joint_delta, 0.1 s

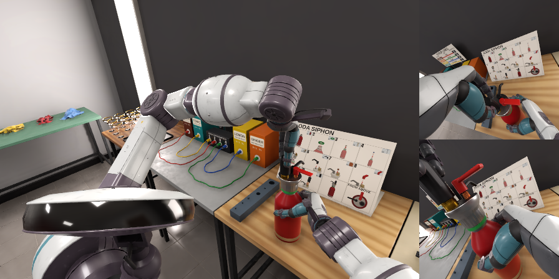R joints 113 58 -76 127 55 -35 104, 687 -4 989, 0 86 -50, 100 1 1, 85, tips 22 5 153, 29 110 155, 6 111 154. L joints 159 25 -88 104 88 -110 105, 672 -4 1193, 0 -1 -100, -85 -53 1, 23, tips 22 -34 153, 30 -77 155, 5 -79 155. Torso joints 283. Base. Camera 117 -340 1577, 55 72 -43, 76 -65 -11

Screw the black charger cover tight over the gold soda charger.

R500499500499502499500485t502531498i499481500m501488500 L495510507509492517465485t501485496i499509497m501506498 B500500500
